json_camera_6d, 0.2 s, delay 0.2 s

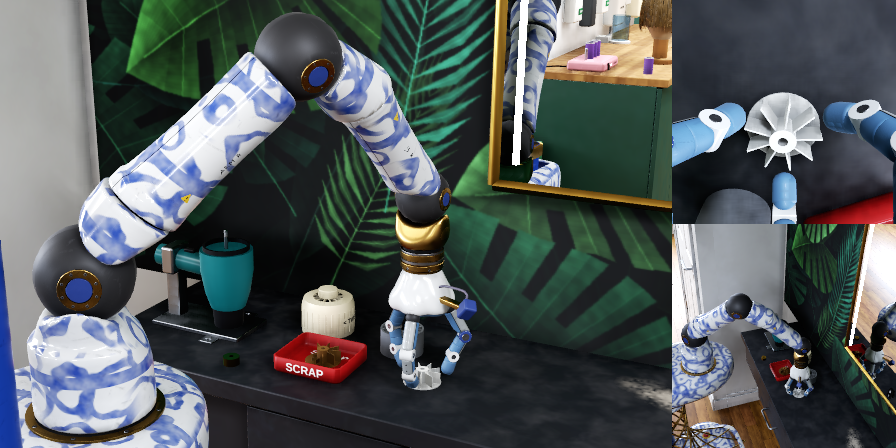R 121 202 1396, 2 96 29, -99 5 -11, 59, tips 0 -37 147, 32 19 146, -32 19 146. Base. Camera 1481, 0 -95 -30
{"arm": {"position": [0.121, 0.202, 1.396], "rotation": [0.118, 0.289, -0.950, -0.993, 0.050, -0.108], "gripper": 0.059, "thumb": [0.000, -0.037, 0.147], "index": [0.032, 0.019, 0.146], "middle": [-0.032, 0.019, 0.146]}, "base": [0.000, 0.000, 0.000]}

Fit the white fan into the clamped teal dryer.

{"arm": {"position": [0.121, 0.204, 1.397], "rotation": [0.119, 0.290, -0.950, -0.993, 0.052, -0.108], "gripper": 0.035, "thumb": [0.000, -0.029, 0.147], "index": [0.027, 0.016, 0.146], "middle": [-0.026, 0.016, 0.146]}, "base": [0.000, 0.000, 0.000]}
